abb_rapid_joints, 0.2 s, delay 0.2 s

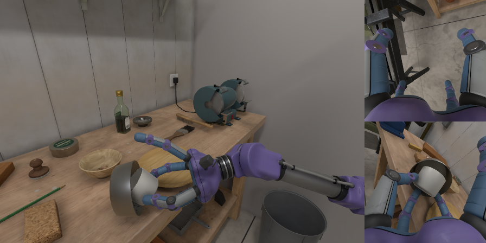R joints -1 -1 105 45 -39 71, 704 -166 69, 92 32 -23, 30 -95 -12, 68, tips 0 -38 179, 140 0 161, -1 50 181, -32 0 179. L joints 17 109 134 -115 92 -66, 467 413 332, 41 15 -90, 15 -98 -9, 195, tips 0 110 179, 110 0 179, 0 -110 179, -110 0 179. Camera 566 177 402, 16 -91 -38, -98 -18 1
T_ROB_R: MoveAbsJ [-1.1,-1.3,105.5,44.7,-39.1,71.3], vmax, fine, tool0;
T_ROB_R: g_MoveTo 67.5;
T_ROB_R: Set_thumb [0.0,-37.5,179.2];
T_ROB_R: Set_index [140.0,0.0,160.7];
T_ROB_R: Set_middle [-1.3,49.6,181.3];
T_ROB_R: Set_ring [-32.3,0.0,179.1];
T_ROB_L: MoveAbsJ [16.5,109.1,133.6,-115.2,92.1,-66.5], vmax, fine, tool0;
T_ROB_L: g_MoveTo 195.4;
T_ROB_L: Set_thumb [0.0,109.8,178.8];
T_ROB_L: Set_index [109.9,0.0,178.8];
T_ROB_L: Set_middle [0.0,-109.9,178.8];
T_ROB_L: Set_ring [-109.9,0.0,178.8];

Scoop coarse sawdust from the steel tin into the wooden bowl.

T_ROB_R: MoveAbsJ [-2.6,-0.1,109.8,41.6,-48.0,80.8], vmax, fine, tool0;
T_ROB_R: g_MoveTo 52.5;
T_ROB_R: Set_thumb [0.0,-23.8,173.9];
T_ROB_R: Set_index [140.4,0.0,160.4];
T_ROB_R: Set_middle [-0.7,29.5,175.3];
T_ROB_R: Set_ring [-31.9,0.0,178.5];
T_ROB_L: MoveAbsJ [16.5,109.1,133.7,-115.2,92.1,-66.4], vmax, fine, tool0;
